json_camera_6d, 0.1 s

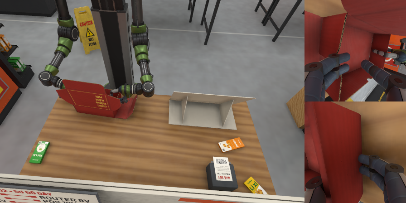R -469 -11 1164, 49 64 60, -86 22 46, 9, tips 0 -13 144, 12 14 146, -12 14 146. L -240 -15 1090, -77 41 49, -64 -52 -56, 19, tips 0 19 145, 12 -18 146, -12 -18 147. Base. Camera 955, 2 -61 -80
{"right": {"position": [-0.469, -0.011, 1.164], "rotation": [-0.158, 0.738, -0.656, -0.860, 0.224, 0.459], "gripper": 0.009, "thumb": [0.000, -0.013, 0.144], "index": [0.012, 0.014, 0.146], "middle": [-0.012, 0.014, 0.146]}, "left": {"position": [-0.240, -0.015, 1.090], "rotation": [-0.029, 0.747, -0.664, -0.640, -0.524, -0.561], "gripper": 0.019, "thumb": [0.000, 0.019, 0.145], "index": [0.012, -0.018, 0.146], "middle": [-0.012, -0.018, 0.147]}, "base": [0.000, 0.000, 0.000]}

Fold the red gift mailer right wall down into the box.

{"right": {"position": [-0.468, -0.014, 1.164], "rotation": [-0.163, 0.727, -0.667, -0.851, 0.238, 0.468], "gripper": 0.011, "thumb": [0.000, -0.014, 0.144], "index": [0.012, 0.015, 0.146], "middle": [-0.012, 0.015, 0.146]}, "left": {"position": [-0.241, -0.013, 1.094], "rotation": [-0.031, 0.751, -0.660, -0.638, -0.523, -0.565], "gripper": 0.027, "thumb": [0.000, 0.019, 0.146], "index": [0.012, -0.027, 0.148], "middle": [-0.012, -0.022, 0.149]}, "base": [0.000, 0.000, 0.000]}
